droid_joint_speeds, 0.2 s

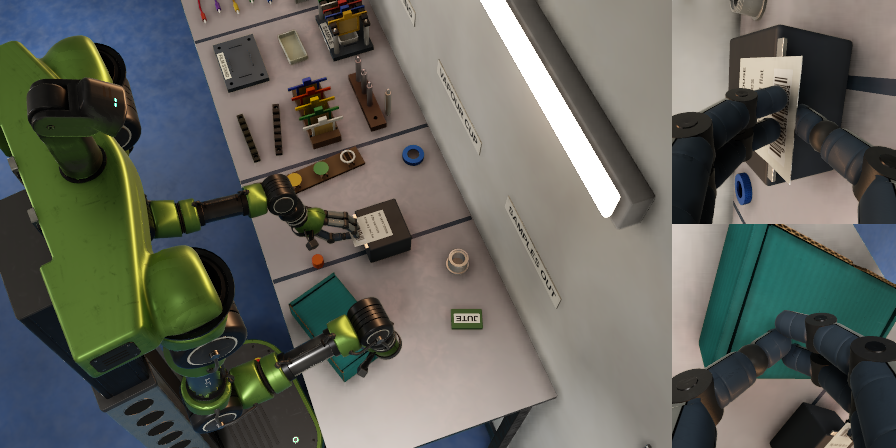R joints 2 -14 114 -7 -87 -129, 364 -191 985, -20 41 -89, -56 70 44, 0, tips 0 -4 144, 12 4 146, -12 5 146. L joints -9 -15 96 15 -64 -19, 489 88 941, 77 -43 -47, -49 8 -87, 1, tips 0 11 146, 12 -7 147, -12 -9 147. Torso joints 825. Base. Camera 113 -737 2707, 18 43 -88, 89 -46 -5

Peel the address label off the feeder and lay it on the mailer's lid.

[0.00, 0.00, 0.00, 0.00, 0.00, 0.00, 1.00, 0.000, 0.000, 0.000, 0.000, 0.000, 0.000, 0.000, 0.000, 0.000, 0.00, 0.00, 0.02, 0.00, -0.02, 0.01, 1.00, 0.000, -0.019, -0.013, 0.000, 0.008, -0.012, 0.000, 0.022, -0.010, 0.000, 0.000, 0.000, 0.00]
